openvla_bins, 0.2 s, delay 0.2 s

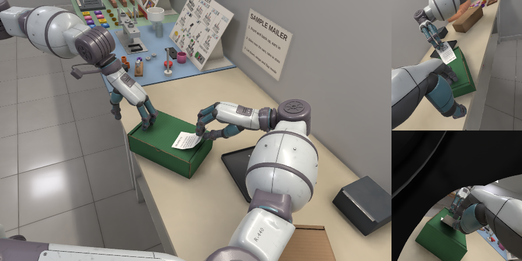R 30 9 812, -60 44 67, -73 -64 -23, 1, tips 21 52 153, 30 74 153, 6 72 154. L -209 -35 895, -13 70 70, -94 -31 14, 78, tips 21 -9 153, 30 -107 154, 6 -107 154. Base. Camera 690, 6 -73 -68

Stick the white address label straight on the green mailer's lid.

127 129 129 128 128 128 43 128 123 128 128 128 128 128 128 128 128 128 128 128 128 128 175 128 128 128 128 128 128 128 128 128 128 128 128
